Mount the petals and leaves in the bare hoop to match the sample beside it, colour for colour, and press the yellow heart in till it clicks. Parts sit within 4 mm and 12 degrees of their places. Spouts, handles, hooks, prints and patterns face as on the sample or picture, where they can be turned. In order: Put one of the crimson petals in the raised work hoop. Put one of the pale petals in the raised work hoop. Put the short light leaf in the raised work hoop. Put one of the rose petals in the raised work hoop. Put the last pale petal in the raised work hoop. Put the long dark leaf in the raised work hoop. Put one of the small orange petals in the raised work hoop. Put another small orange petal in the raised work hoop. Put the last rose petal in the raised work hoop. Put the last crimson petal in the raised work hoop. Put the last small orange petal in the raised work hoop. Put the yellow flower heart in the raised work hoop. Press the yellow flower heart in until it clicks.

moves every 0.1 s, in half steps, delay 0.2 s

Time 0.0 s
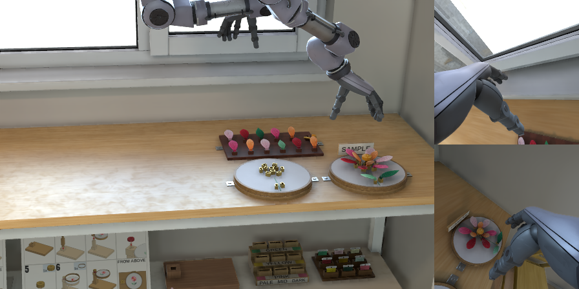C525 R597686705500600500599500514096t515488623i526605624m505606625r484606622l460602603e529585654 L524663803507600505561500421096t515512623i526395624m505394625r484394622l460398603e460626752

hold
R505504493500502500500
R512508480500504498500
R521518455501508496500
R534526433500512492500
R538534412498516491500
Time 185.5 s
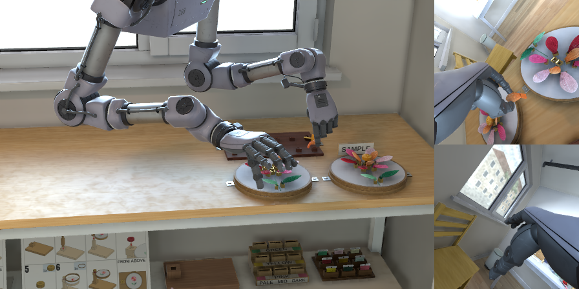C525 R535685610552571453550430449096t515488623i526605624m505606625r484606622l460602603e417666665 L575710718518597516495485599008t514470624i522439625m505455563r488457556l472460551e494675756

L462502478475552501500
L457504481476554499500
L454504485476554497500
L452504486476556495500
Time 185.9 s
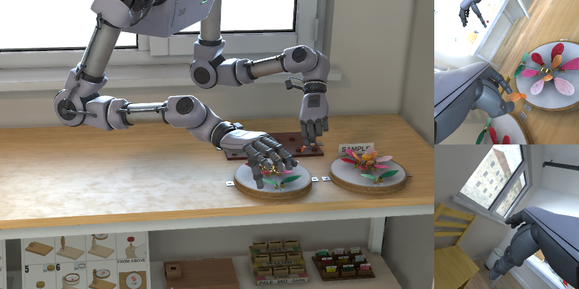C525 R535685610552571453550430449096t515488623i526605624m505606625r484606622l460602603e417666665 L569710711518598492532502595008t514470624i522439625m505455563r488457556l472460551e497674764

L449504488477556493500
L447504489477556491500
L445502489478554489500
L445502491478554486500
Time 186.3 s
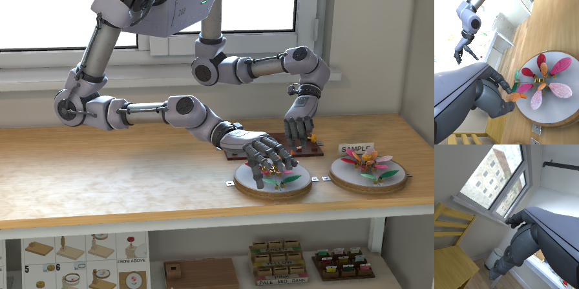C525 R535685610552571453550430449096t515488623i526605624m505606625r484606622l460602603e417666665 L559710707514594470566514574008t514470624i522439625m505455563r488457556l472460551e498674768

L453506493482548486500
L459510492486542489500
L473520495491528492500
L484530497497518495500
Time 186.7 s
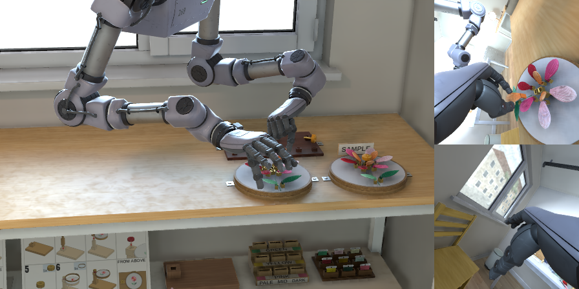C525 R535685610552571453550430449096t515488623i526605624m505606625r484606622l460602603e417666665 L548711705508587452590515542008t514470624i522439625m505455563r488457556l472460551e494674766

L494534499
L498530500
L500520500
L500512502t504488497l500499500
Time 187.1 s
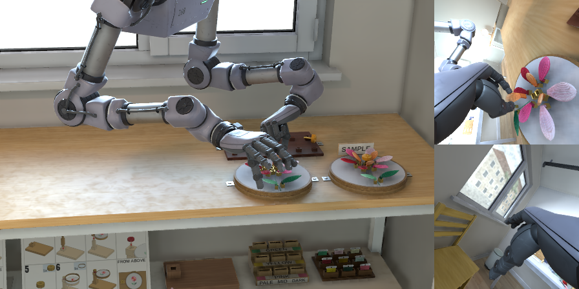C525 R535685610552571453550430449096t515488623i526605624m505606625r484606622l460602603e417666665 L544716703504585447595513528008t514470624i522439625m505455563r488457556l472460551e492675761

hold
hold
L500500500
hold
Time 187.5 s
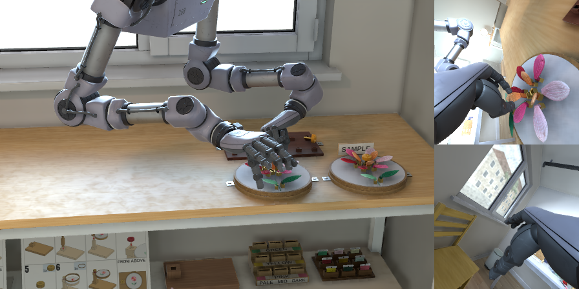C525 R535685610552571453550430449096t515488623i526605624m505606625r484606622l460602603e417666665 L544719704504585448595513528008t515470624i522439625m505455563r488457556l472460551e492675760

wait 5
L498498500494500501500
L498498500487500504500
L500502502
L502504502496500501500
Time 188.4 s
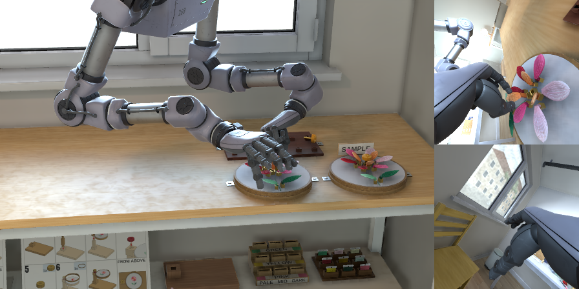C525 R535684610552571453550430449096t515488623i526605624m505606625r484606622l460602603e417666665 L544719703504584447595513528008t516470624i522439625m505455563r488457556l472460551e492674761

L500504500
L500506500
L500506500t501488497
L500504498
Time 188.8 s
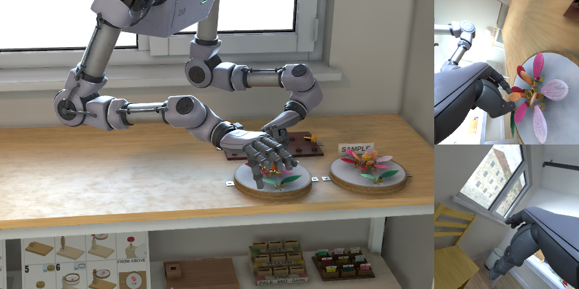C525 R535684610552571453550430449096t515488623i526605624m505606625r484606622l460602603e417666665 L544719703503582443595516527008t516470624i522439625m505455563r488457556l472460551e493674764

L498504500
L498504500
L500504500496500499500
L502504500494500499500
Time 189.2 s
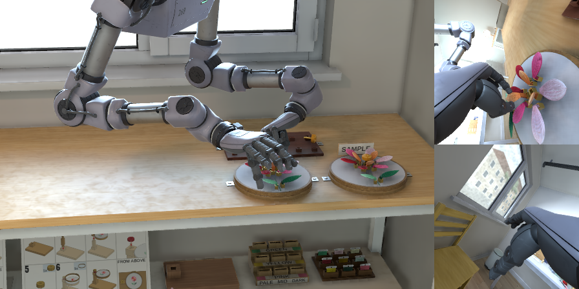C525 R535685610552571453550430449096t515488623i526605624m505606625r484606622l460602603e417666665 L544720703503582443595516527008t514470624i522439625m505455563r488457556l472460551e493674764

L502504502
L500502502
hold
hold
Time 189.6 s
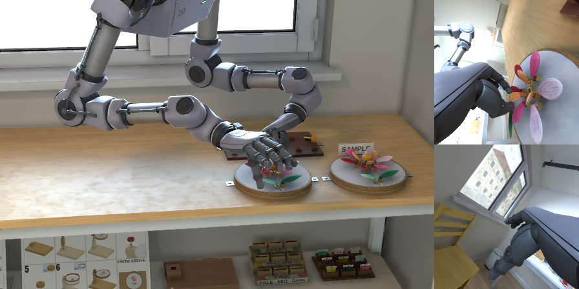C525 R535685610552571453550430449096t515488623i526605624m505606625r484606622l460602603e417666665 L544721703503580441595516527008t514470624i522439626m505455563r488457556l472460551e493674765

hold
L498500498
L499500496498500500500
L501500496
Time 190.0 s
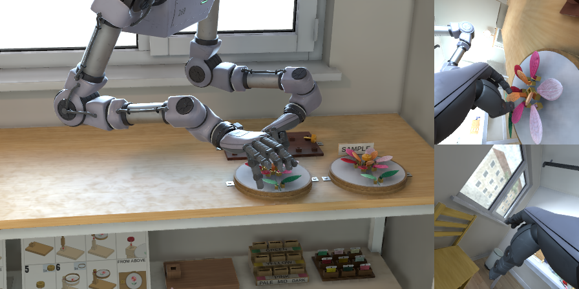C525 R535685610552571453550430449096t515488623i526605624m505606625r484606622l460602603e417666665 L544721703503580441595516527008t514470624i522439626m505455563r488457556l472460551e493674765

L502502498496500499500t504488497
L502502502496500499500
L499502506
L499502504498500500500
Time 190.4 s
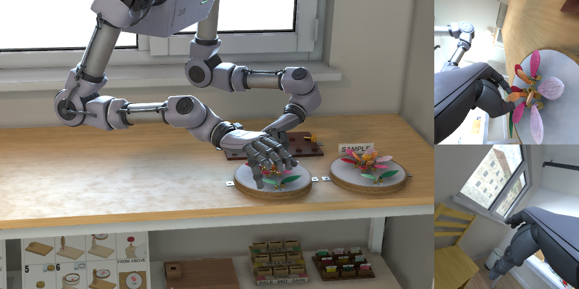C525 R535685610552571453550430449096t515488623i526605624m505606625r484606622l460602603e417666665 L544721703504580440595516527008t514470624i522439625m505455563r488457556l472460551e493674765

hold
hold
hold
L498500502
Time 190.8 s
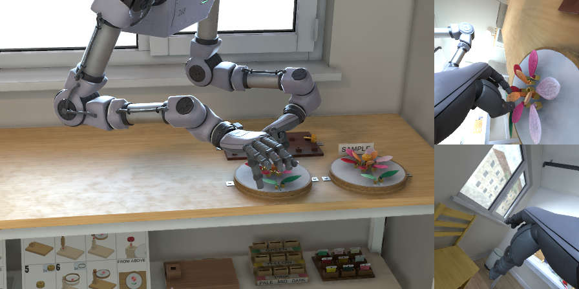C525 R535685610552571453550430449096t515488623i526605624m505606625r484606622l460602603e417666665 L544721703504579438595516526008t515470624i522439625m505455563r488457556l472460551e494674766

hold
hold
hold
L500502500502500500500t503484495i499515494
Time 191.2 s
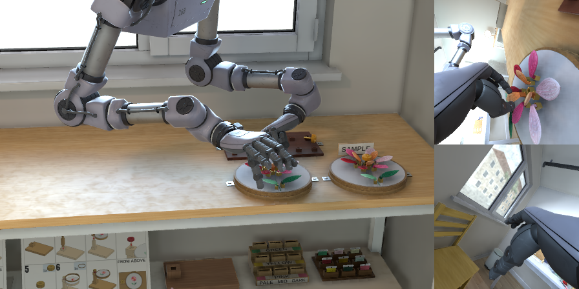C525 R535685610552571453550430449096t515488623i526605624m505606625r484606622l460602603e417666665 L544721703504579438595516526008t515470624i522439625m505455563r488457556l472460551e493674767

L500504502504500501500i499516494
L500506502t503483495
L500506502500500500500
L500508502
L500508502
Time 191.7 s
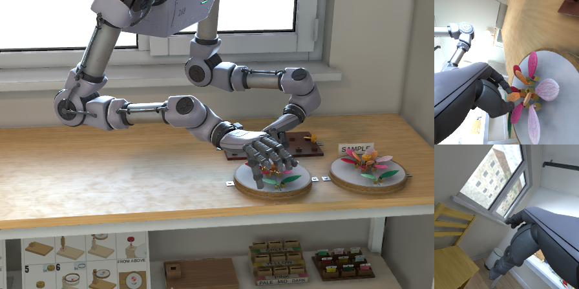C525 R535684610552571453550430449096t515488623i526605624m505606625r484606622l460602603e417666665 L543722704504580440595516527007t514470624i522440625m505455563r488457556l472460551e493674766

L500508502
L500506502
hold
hold
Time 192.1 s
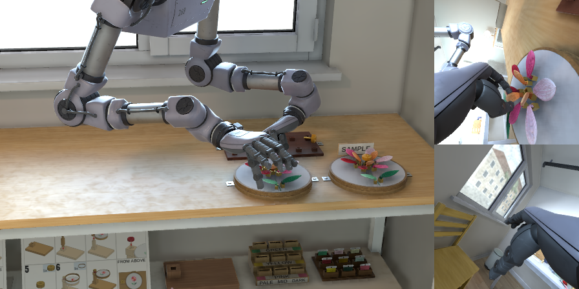C525 R535685610552571453550430449096t515488623i526605624m505606625r484606622l460602603e417666665 L543723704504579439595516526007t513469624i522439625m505455563r488457556l472460551e493674766

Lt506484495
hold
hold
Lt502492498i499508497
L500500502t499500500i500501500
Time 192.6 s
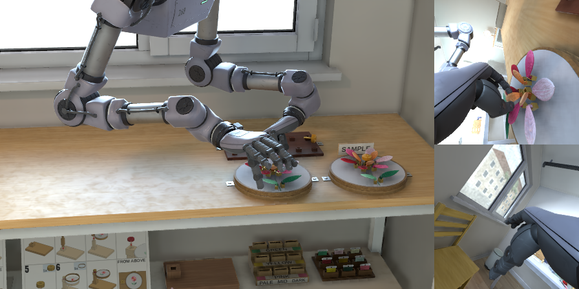C525 R535684610552571453550430449096t515488623i526605624m505606625r484606622l460602603e417666665 L543723704504579439595516527007t514470624i522439625m505455563r488457556l472460551e493674766

Li500499500
L500498502t500501500
L500490500i500499500
L500480500t501501500
L502468502500498500500t501502500i500499500
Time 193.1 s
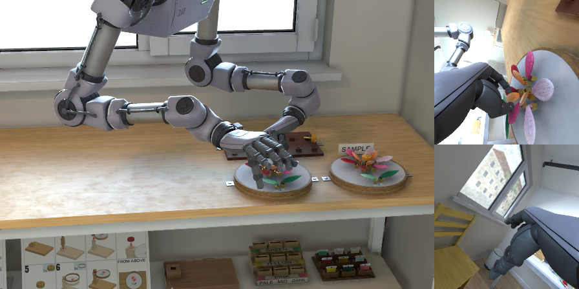C525 R535685610552571453550430449096t515488623i526605624m505606625r484606622l460602603e417666665 L543723704504579439595516526010t513471624i522437626m505455563r488457556l472460551e493674766

L505462507504496501500t501501500i500498500m500501504r500501503l500501503
L512466521512488502500t501504500i501495500m500500506r500502506l500501504
L523476537522480504500t501507500i501492500m500500506r500503507l500501504
L535488560531470506500t501505500m500500506r500501505l500501504
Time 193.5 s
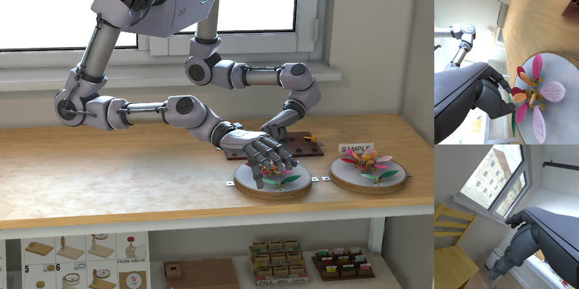C525 R535685610552571453550430449096t515488623i526605624m505606625r484606622l460602603e417666665 L544717705504580440595516528012t514473624i522436626m505456564r488457557l472460552e493674768

L541494571537466509500m500501505r500500504l500501504
L546496576540462514500r500500503l500501503
L548498577540460516500m500500502l500501502
L551498580541458520500
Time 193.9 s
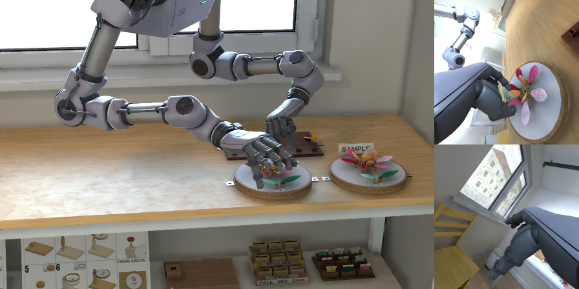C525 R535685610552571453550430449096t515488623i526605624m505606625r484606622l460602603e417666665 L550714716510591459587512548021t515478624i523429626m505456572r489460564l473461557e497671779

L551498582538458522500
L551498580536460525500
L551500580535460527500
L553502582533460531500
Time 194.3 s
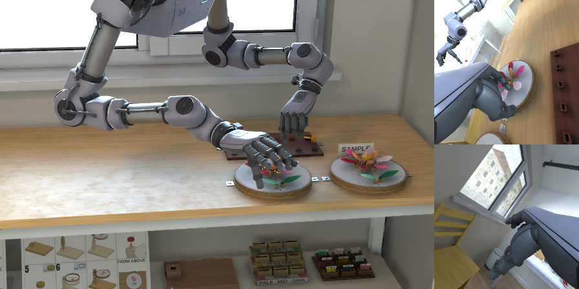C525 R535685610552571453550430449096t515488623i526605624m505606625r484606622l460602603e417666665 L560714733504599489568505573021t515479624i523428626m505456574r489460566l473462559e507665792

L553500582530460533500
L555500582528460534500
L555504580526460536500
L550510577520464535500
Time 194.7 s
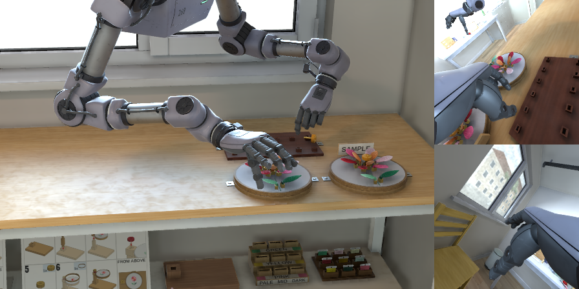C525 R535685610552571453550430449096t515488623i526605624m505606625r484606622l460602603e417666665 L570714751483598510544499590021t515479624i523428626m505456574r489460566l473462559e520658800

L542518567515470529500
L531530549512478523500
L520536531507484516500
L508536512
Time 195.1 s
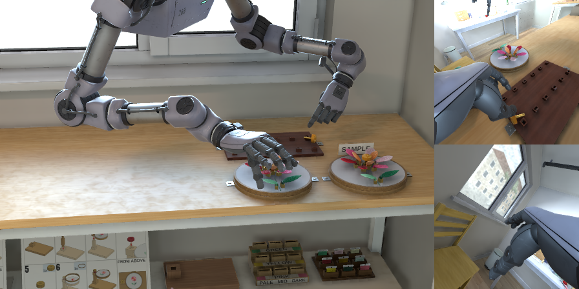C525 R535685610552571453550430449096t515488623i526605624m505606625r484606622l460602603e417666665 L579716767457589516521493598021t515479624i523428626m505456574r489460566l473462559e532655800

L501532506
L500522500
L500514500
L500506500502500500500
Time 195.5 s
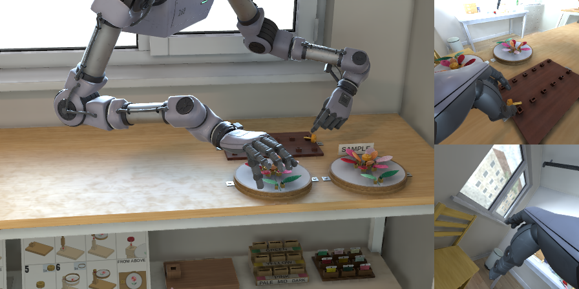C525 R535685610552571453550430449096t515488623i526605624m505606625r484606622l460602603e417666665 L582722771449585515514491599021t515479624i523428626m505456574r489460566l473462559e537656793

L500502500
hold
hold
hold
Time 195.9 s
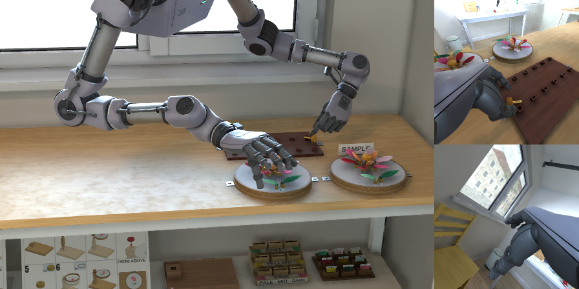C525 R535685610552571453550430449096t515488623i526605624m505606625r484606622l460602603e417666665 L582724771449584516514491599021t515479624i523428626m505456574r489460566l473462559e537657792

L500506500
L500512500498500498500
L500520498
L500524500500500498500
L500526498500498498500
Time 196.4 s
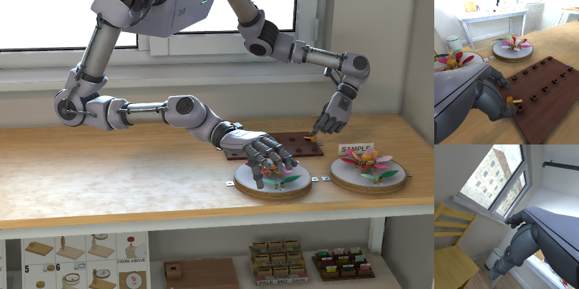C525 R535685610552571453550430449096t515488623i526605624m505606625r484606622l460602603e417666665 L582725771449585515514491599021t515479624i523428626m505456574r489460566l473462559e537657791

L500522500501498496500t500499501i500503500
L498518500t500496501i500506500
L498510500t500495500
L500504500t500494500i500506500
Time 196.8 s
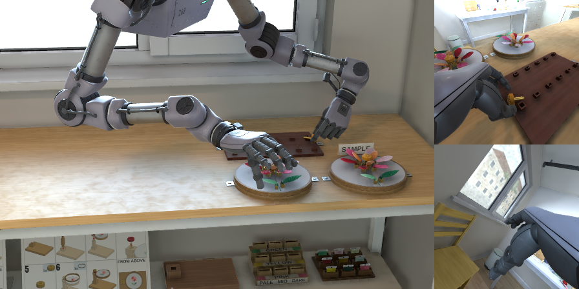C525 R535685610552571453550430449096t515488623i526605624m505606625r484606622l460602603e417666665 L582730771451586515513491599021t515478624i523429626m505456574r489460566l473462559e538658789

Lt500494500i500506500
L502500502498500500500t500499499i500503499
Lt500492498i499509497m500500499r500500499l500500499
Lt502484495i499516494m500500497r500500497l500500497
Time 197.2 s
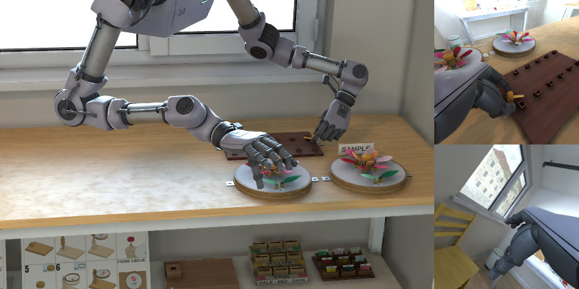C525 R535685610552571453550430449096t515488623i526605624m505606625r484606622l460602603e417666665 L582732771451586515513490599013t515474625i522435626m505456574r489460566l473462559e538659788

Lt502479494i498519493
Lt503480494m500500497r500500497l500500498
Lt504480494i499520493m500500497r500500497l500500498
Lm500500497l500500498
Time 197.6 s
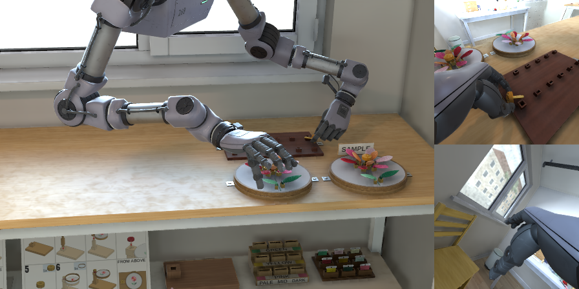C525 R535685610552571453550430449096t515488623i526605624m505606625r484606622l460602603e417666665 L582732771451586514513491599011t514472624i522436625m505456572r489460563l473462557e538659788

L500490500m500500497r500500497l500500498
L498476498
L498458498t505480494m500500497r500499497l500499498
L502442492501500496500
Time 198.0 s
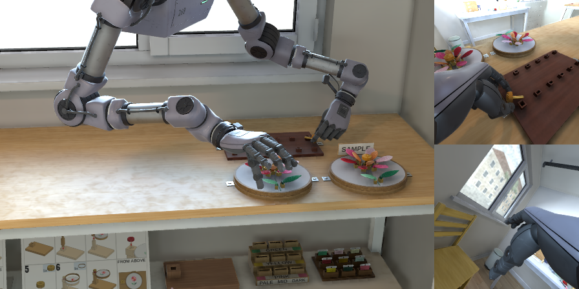C525 R535685610552571453550430449096t515488623i526605624m505606625r484606622l460602603e417666665 L582731771451586514513491599011t513472624i522437626m505456568r489460560l473462555e538658789

L507434473498500487500m500500497r500499498l500499498
L508432449494502478500
L509438422489502471500
L511446406487502465500m500499499r500499499l500499499
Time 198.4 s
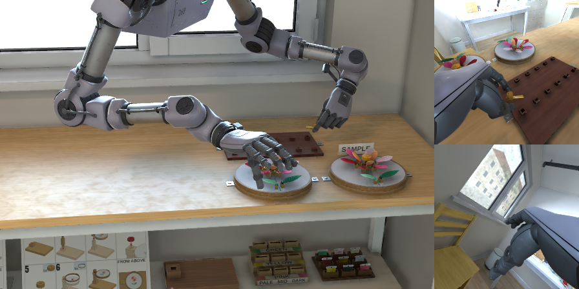C525 R535685610552571453550430449096t515488623i526605624m505606625r484606622l460602603e417666665 L583720768455588515513490599011t514472624i522437626m505456565r488459557l473461552e534656797

L507466402485502460500
L503482403486504458500
L496496409486504458500
L489500412486502456500
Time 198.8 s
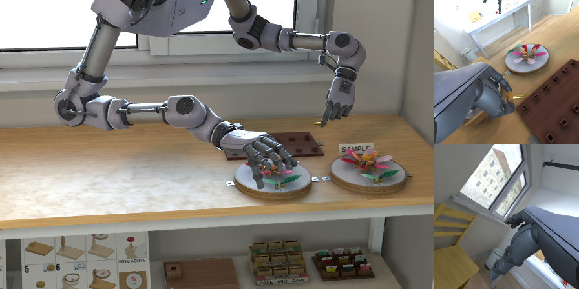C525 R535685610552571453550430449096t515488623i526605624m505606625r484606622l460602603e417666665 L585710751478597508513495599011t514472624i522437626m505455563r488458556l472460551e528655801

L477502422484502456500
L469500429484504456500
L460502437484504458500
L450502443486502458500
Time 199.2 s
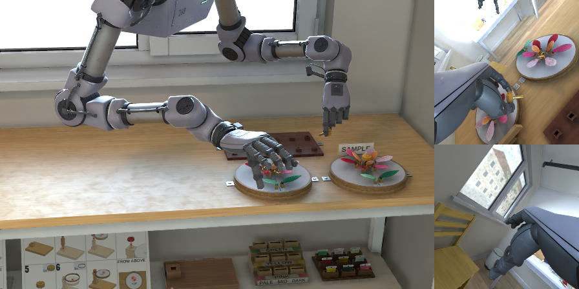C525 R535684610552571453550430449096t515488623i526605624m505606625r484606622l460602603e417666665 L584709732508600498515500599011t514472624i522437626m505455563r488458556l472460551e516664794

L438504453484502458500
L429504459484504458500
L421504468484504458500t506480494r500499500
L414504473484504458500
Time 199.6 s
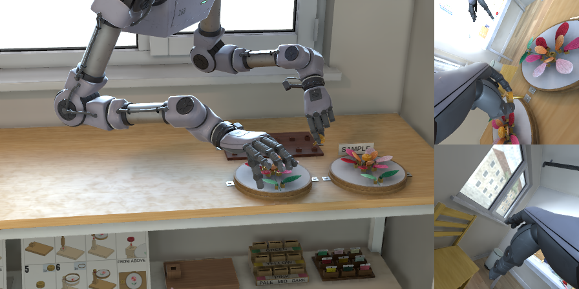C525 R535684610552571453550430449096t515488623i526605624m505606625r484606622l460602603e417666665 L576709720536592487518506598011t514472624i522437626m505455563r488458556l472460551e493669784

L404506479484502458500
L403506483483502460500
L409504488485504462500
L420504490486504467500
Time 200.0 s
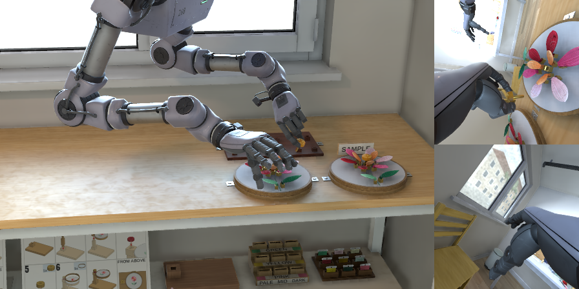C525 R535685610552571453550430449096t515488623i526605624m505606625r484606622l460602603e417666665 L559709714561576477523511597012t516473624i522436626m505455563r488457556l472460551e463663776

L444508495490502478500
L464512497493502486500
L486512497
L496512499
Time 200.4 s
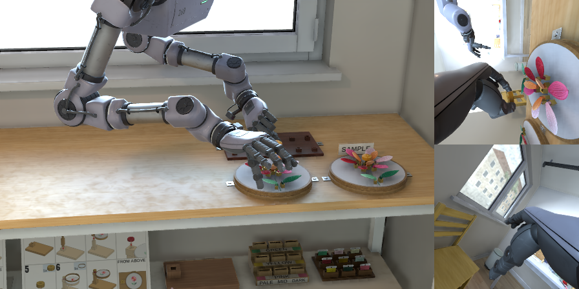C525 R535685610552571453550430449096t515488623i526605624m505606625r484606622l460602603e417666665 L544710712576558470526515595012t516473624i522436626m505455563r488457556l472460551e446651775

L500510500
L500508500
hold
hold
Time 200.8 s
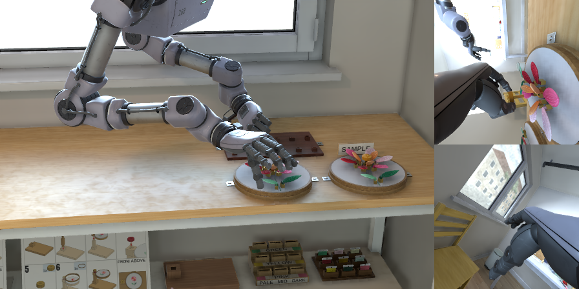C525 R535685610552571453550430449096t515488623i526605624m505606625r484606622l460602603e417666665 L542712711577555468528515595012t516473624i522436626m505455563r488457556l472460551e446650777

Lt503480494
hold
hold
L500502500499500496500
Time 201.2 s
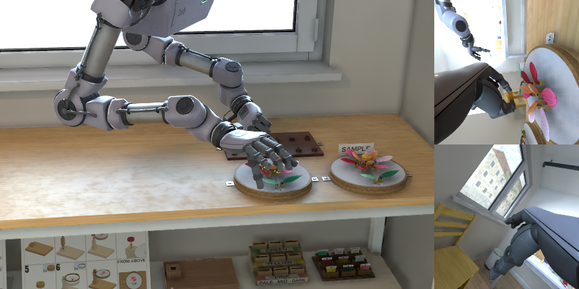C525 R535685610552571453550430449096t515488623i526605624m505606625r484606622l460602603e417666665 L542712711577555468528516595012t515473624i522436626m505455563r488457556l472460551e446651777

L500506502497500493500
L499512504497500495500
L500514502
L500518500
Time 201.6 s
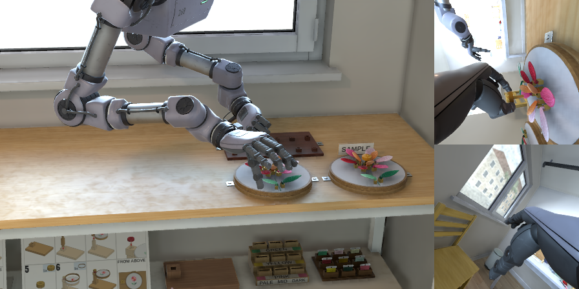C525 R535685610552571453550430449096t515488623i526605624m505606625r484606622l460602603e417666665 L542713712579553468528516595012t515473624i522436626m505455563r488457556l472460551e447651778

L500518498
L500518500
L500516500
L500514500
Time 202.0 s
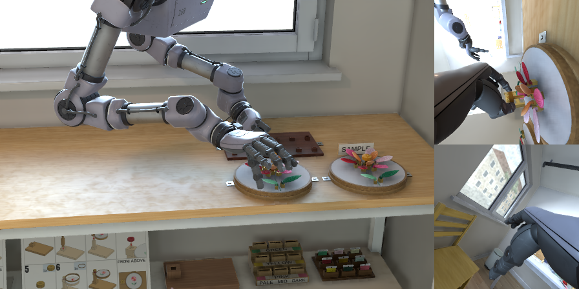C525 R535685610552571453550430449096t515488623i526605624m505606625r484606622l460602603e417666665 L542717712579552467528516594012t515473624i522436626m505455563r488457556l472460551e449652780

L500512500
L500508500
L500508500
L500506500
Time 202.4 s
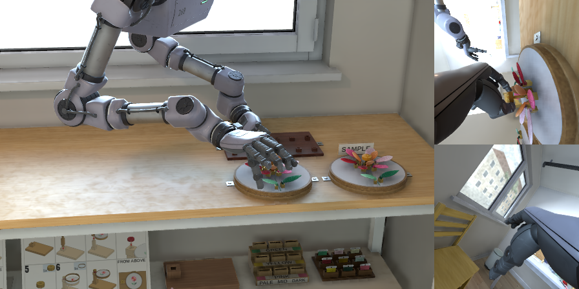C525 R535685610552571453550430449096t515488623i526605624m505606625r484606622l460602603e417666665 L542719712579552467528516594012t515473624i522436626m505455563r488457556l472460551e450653780

L500504500
L500504500
L500506500
hold
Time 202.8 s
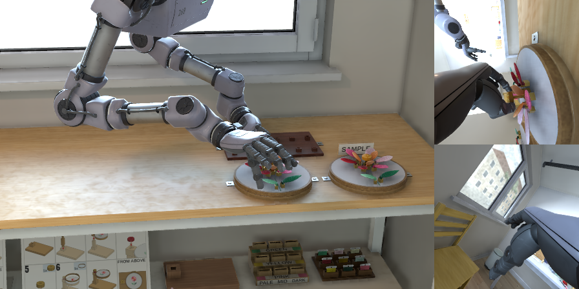C525 R535685610552571453550430449096t515488623i526605624m505606625r484606622l460602603e417666665 L542721712579552467528516594012t515473624i522436626m505455563r488457556l472460551e451653780

hold
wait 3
L500502500
L500504500
L500508500
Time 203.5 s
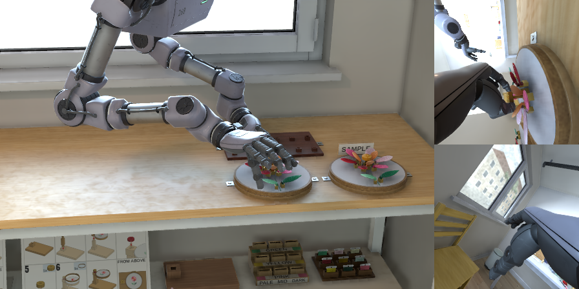C525 R535685610552571453550430449096t515488623i526605624m505606625r484606622l460602603e417666665 L542721712579552467528516594012t515473624i522436626m505455563r488457556l472460551e451653780

L500508500
L500506500
hold
hold
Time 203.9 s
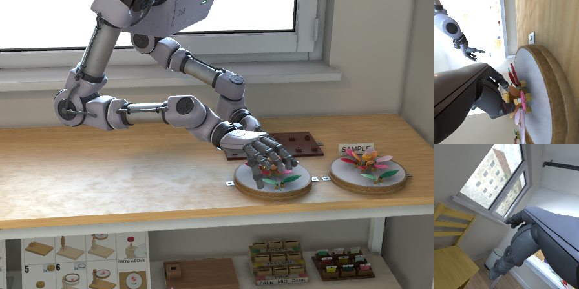C525 R535685610552571453550430449096t515488623i526605624m505606625r484606622l460602603e417666665 L542722712579552467528516594012t515473624i522436626m505455563r488457556l472460551e452654780

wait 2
L500498500t502490498i499510497
Lt499500500i500501500
L500498500t500501500i500499500
L500496500
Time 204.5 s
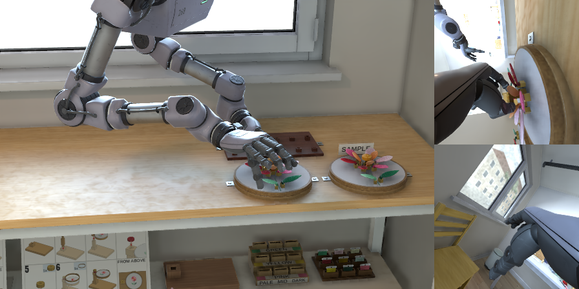C525 R535685610552571453550430449096t515488623i526605624m505606625r484606622l460602603e417666665 L542723712579552467529516594012t515473624i522436626m505455563r488457556l472460551e452654780

L500492500t501500500i500499500
L500486500t500501500
L500478502502500502500t500505500i500495500m500500501
L502474502503500507500m500501505r500502504l500501504
